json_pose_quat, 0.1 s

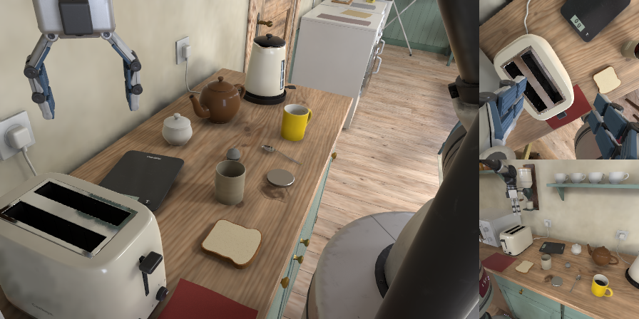R 391 358 352, 0 0 -100, 0 -100 0, 98. Camera -114 351 587, 75 -34 -57, -37 -93 7
{"arm": {"position": [0.391, 0.358, 0.352], "rotation": [0.000, 1.000, 0.000, 0.000], "gripper": 0.098}}

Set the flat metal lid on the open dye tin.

{"arm": {"position": [0.406, 0.317, 0.342], "gripper": 0.092}}
